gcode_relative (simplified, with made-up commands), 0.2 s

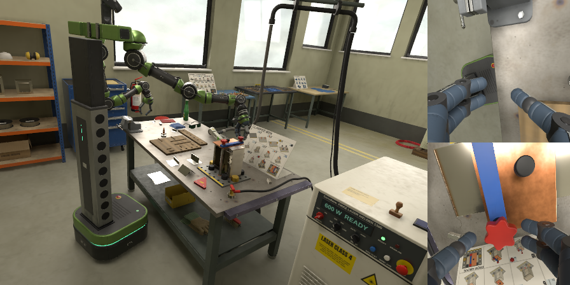R 517 -791 1030, 0 0 -100, 36 93 0, 55, tips 0 -37 145, 12 36 147, -12 35 146. L 444 160 972, -26 13 -96, 85 -43 -29, 30, tips 0 24 146, 12 -23 147, -12 -23 147. Base. Camera -952 -1634 1617, 75 55 -36, 62 -78 10

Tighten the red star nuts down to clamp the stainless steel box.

T1 G91 G1 X-34.6 Y8.1 Z11.0 A3.2 B0.9 C5.6 S55.6
T2 G91 G1 X0.0 Y0.0 Z0.0 A0.0 B0.0 C0.0 S30.3
